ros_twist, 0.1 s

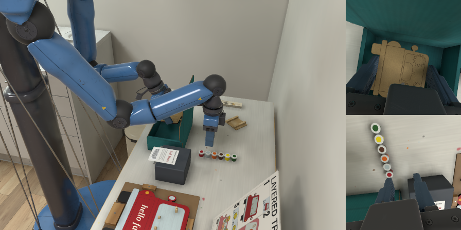R 571 -111 134, 0 0 -100, -15 -99 0, 37. L 423 76 106, 46 -9 -88, -21 -98 -1, 88. Base. Camera 476 -964 853, -4 81 -59, 100 5 0

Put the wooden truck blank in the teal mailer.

right_twist: {linear: {x: 0.000, y: 0.000, z: 0.000}, angular: {x: 0.00, y: 0.00, z: 0.00}}
right_gripper: {position: 0.037}
left_twist: {linear: {x: -0.003, y: -0.032, z: -0.028}, angular: {x: 0.03, y: -0.03, z: 0.04}}
left_gripper: {position: 0.078}
cmd_vel: {linear: {x: 0.000, y: 0.000}, angular: {z: 0.00}}
